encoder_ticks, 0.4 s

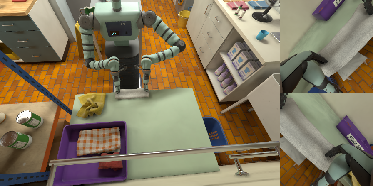R joints 39 13 -39 110 49 -126 95, 463 -35 859, -4 0 -100, 100 0 -4, 80, tips 13 -9 103, 17 78 106, 3 88 105. L joints 53 58 -61 122 62 -94 104, 460 173 859, -5 0 -100, -100 0 5, 81, tips 13 9 104, 17 -80 106, 3 -89 105. Torso joints 242. Base. Camera 1023 79 1716, -50 5 -86, 8 100 1
2492,2202,1609,3295,2605,614,3134,80,13,-9,103,17,78,106,3,88,105,2656,2710,1357,3438,2754,984,3228,81,13,9,104,17,-80,106,3,-89,105,242,0,0,2048

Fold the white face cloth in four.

2517,2206,1615,3252,2604,653,3110,79,13,-10,103,18,76,107,4,89,105,2668,2695,1360,3388,2762,1009,3191,81,13,9,104,17,-76,108,4,-91,105,241,0,0,2048
